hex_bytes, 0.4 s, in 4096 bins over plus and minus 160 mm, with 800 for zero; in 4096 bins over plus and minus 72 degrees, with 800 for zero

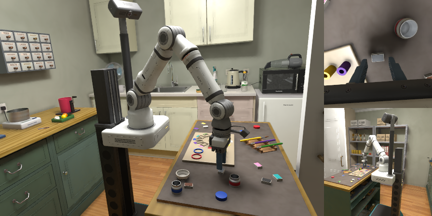R 209 431 756, -1 100 0, -50 0 -87, 46. Base. Camera 486, -2 24 97, 100 7 0

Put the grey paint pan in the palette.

8077F48C8800800800958800800800
